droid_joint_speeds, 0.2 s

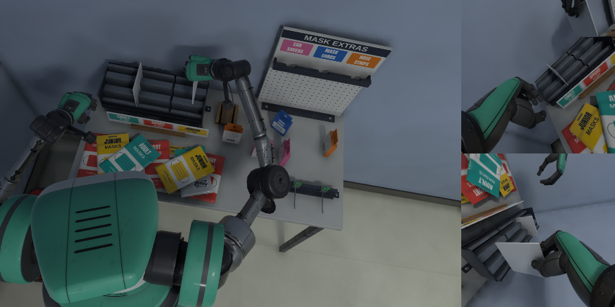R joints 78 32 -48 76 88 -70 -79, 653 -96 1033, 57 10 -82, -17 98 0, 0, tips 16 39 124, 22 54 126, 4 53 124, -13 50 122, -28 50 109. L joints 22 39 -6 140 30 -89 24, 470 208 991, 27 1 -96, -95 17 -27, 20, tips 15 -29 124, 21 -64 125, 4 -64 125, -12 -65 122, -28 -67 110. Torso joints 232. Base. Camera -65 -170 2043, 41 -7 -91, 12 -98 13

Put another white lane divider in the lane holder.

[0.11, -0.45, -0.16, -0.15, -0.29, 0.14, 0.29, 0.99, 0.000, 0.000, 0.000, 0.000, 0.000, 0.000, 0.000, 0.000, 0.000, 0.000, 0.000, 0.000, 0.000, 0.000, 0.000, 0.00, 0.00, 0.00, 0.01, 0.00, 0.00, 0.00, 0.80, 0.000, 0.000, 0.000, 0.000, 0.000, 0.000, 0.000, 0.000, 0.000, 0.000, 0.000, 0.000, 0.000, 0.000, 0.000, 0.000, 0.000, 0.000, 0.00]
